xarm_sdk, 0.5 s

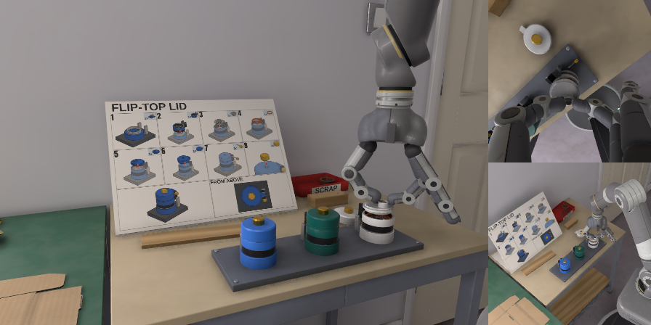R 478 -212 90, 0 0 -100, -81 -58 0, 10, tips 0 -19 158, 30 102 174, 0 14 160, -30 107 171. Base. Camera 93 319 303, 84 -50 -22, -51 -86 0
arm.set_servo_cartesian([478.3, -212.5, 89.6, 180.0, 0.1, -54.3])
arm.set_gripper_position(54)
arm.move_thumb(0.0, -18.6, 158.2)
arm.move_index(30.3, 101.7, 174.1)
arm.move_middle(0.0, 14.3, 160.1)
arm.move_ring(-30.3, 106.6, 171.2)
base.move(0.0, 0.0, 0.0)

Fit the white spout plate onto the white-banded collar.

arm.set_servo_cartesian([478.6, -213.2, 79.1, 180.0, 0.1, -55.2])
arm.set_gripper_position(0)
arm.move_thumb(0.0, -11.2, 154.4)
arm.move_index(30.3, 108.2, 169.5)
arm.move_middle(0.0, 2.0, 153.5)
arm.move_ring(-30.3, 106.5, 171.2)
base.move(0.2, 0.0, 0.0)
